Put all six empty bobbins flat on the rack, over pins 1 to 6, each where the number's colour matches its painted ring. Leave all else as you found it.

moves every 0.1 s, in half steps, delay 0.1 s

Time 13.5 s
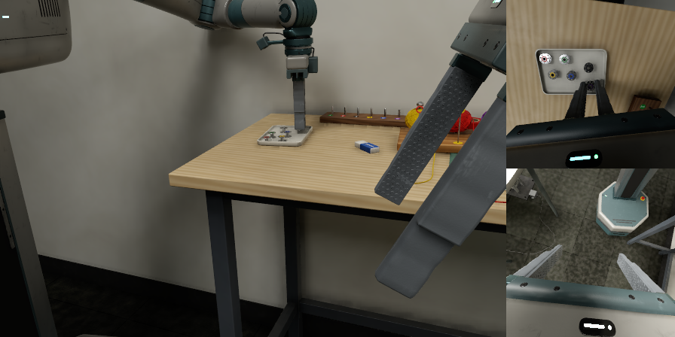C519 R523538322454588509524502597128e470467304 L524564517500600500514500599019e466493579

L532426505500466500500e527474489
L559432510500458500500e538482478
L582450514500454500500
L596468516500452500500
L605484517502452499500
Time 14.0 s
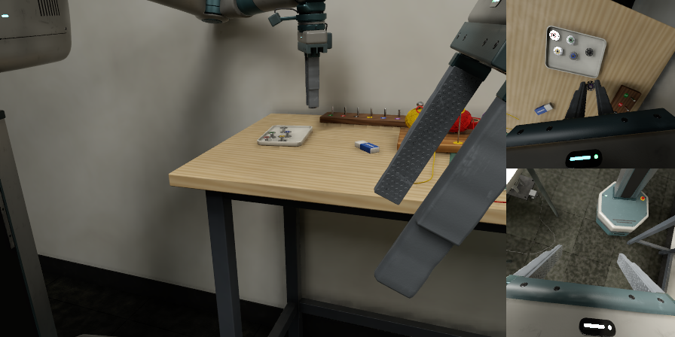C519 R523538322454588509524502597128e470466304 L536553519499600499487501599019e472489575

L606492519502450499500
L607496520502450499500
L609498519502450499500
L609498519502452499500
L609498519503452498500
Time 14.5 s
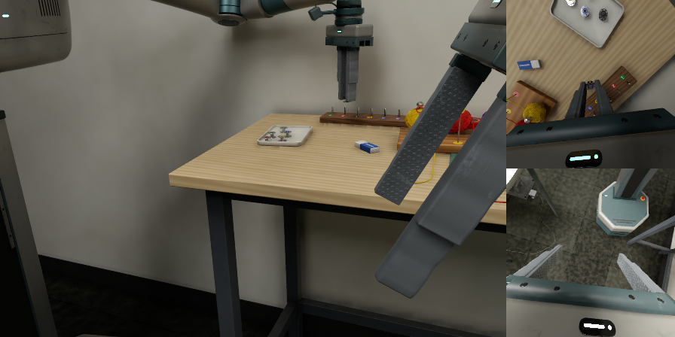C519 R523538322454588509524502597128e470466304 L558552522498600499454500589019e484491564

L609498519502452496500
L609500519502452496500
L602502520502452496500
L592506517503450498500
L575510515503450498500
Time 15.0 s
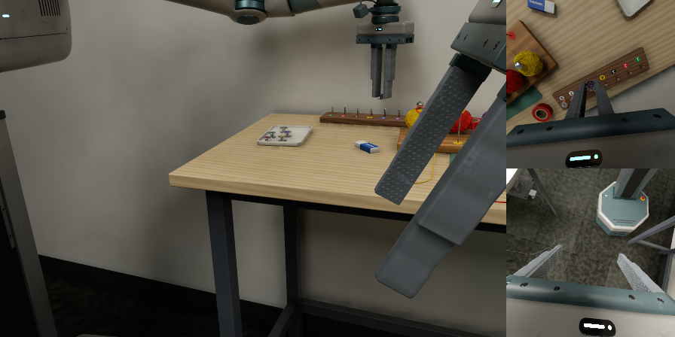C519 R524538322454588509524502597128e470466304 L579553526499600499427500568019e497489548

L560514512503452498500
L537516509503460498500
L519514505503470498500
L507508502502480499500
hold
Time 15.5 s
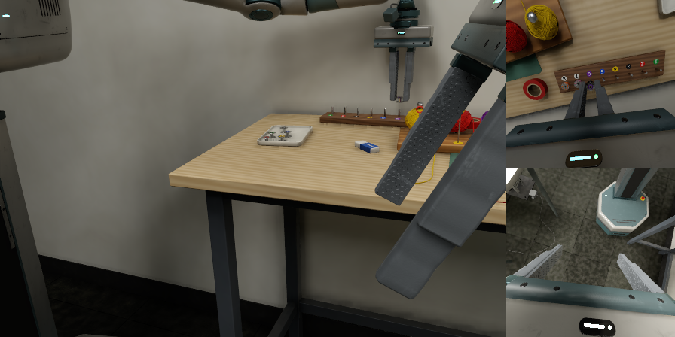C519 R523538322454588509524502597128e470466304 L588556528500600500412500547019e503488538

L498500501
hold
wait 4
L494498499
hold
hold
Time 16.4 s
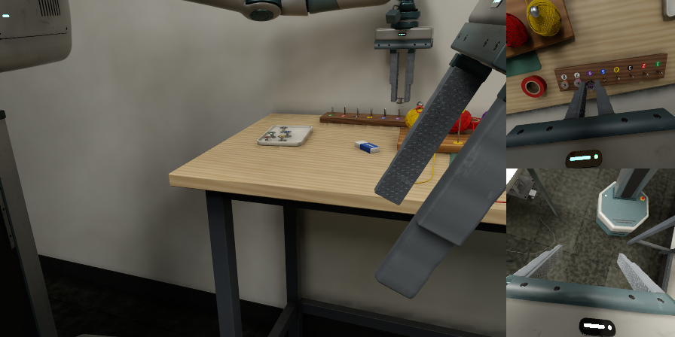C519 R523538322454588509524502597128e470466304 L588556528500600500411500545019e503488537

hold
L496502501
L496508501
L496514501
L497514500
L497510500
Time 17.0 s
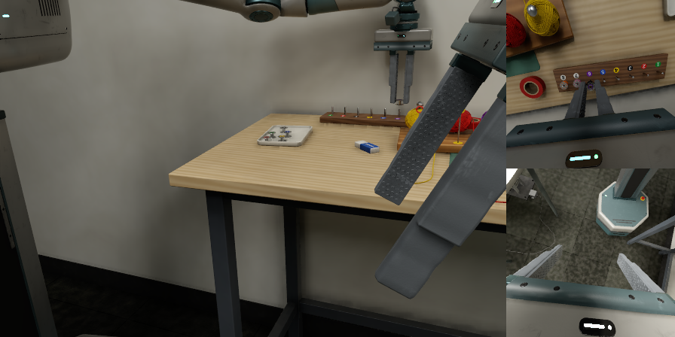C519 R523538322454588509524502597128e470466304 L588558528499600500411499545019e502489537

L497508500e505494491
L497506500e504494492
L497504500e504498489
L497504500e503500488
L496508501e503506485
